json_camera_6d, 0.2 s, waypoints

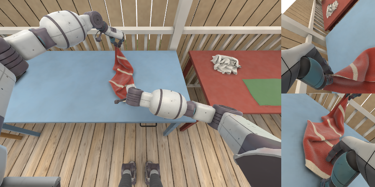R -68 31 785, -1 50 86, -12 -86 50, 56, tips 21 19 153, 30 96 154, 6 96 154. L -175 -382 828, -10 18 98, -97 22 -14, 0, tips 21 -47 153, 30 -62 155, 6 -61 154. Base. Head 0 58. Camera 1504, 0 -53 -85
{"right": {"position": [-0.068, 0.031, 0.785], "rotation": [-0.993, 0.096, -0.069, -0.118, -0.859, 0.498], "gripper": 0.056, "thumb": [0.021, 0.019, 0.153], "index": [0.030, 0.096, 0.154], "middle": [0.006, 0.096, 0.154]}, "left": {"position": [-0.175, -0.382, 0.828], "rotation": [0.243, 0.958, -0.152, -0.965, 0.223, -0.138], "gripper": 0.000, "thumb": [0.021, -0.047, 0.153], "index": [0.030, -0.062, 0.155], "middle": [0.006, -0.061, 0.154]}, "base": [0.000, 0.000, 0.000], "head": [0.001, 1.012]}

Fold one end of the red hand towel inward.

{"right": {"position": [-0.068, 0.032, 0.786], "rotation": [-0.993, 0.097, -0.069, -0.118, -0.862, 0.493], "gripper": 0.053, "thumb": [0.022, 0.023, 0.153], "index": [0.030, 0.094, 0.154], "middle": [0.006, 0.094, 0.155]}, "left": {"position": [-0.176, -0.383, 0.828], "rotation": [0.242, 0.958, -0.152, -0.965, 0.222, -0.138], "gripper": 0.000, "thumb": [0.026, -0.083, 0.136], "index": [0.028, -0.036, 0.142], "middle": [0.007, -0.050, 0.148]}, "base": [0.000, 0.000, 0.000], "head": [0.002, 1.012]}
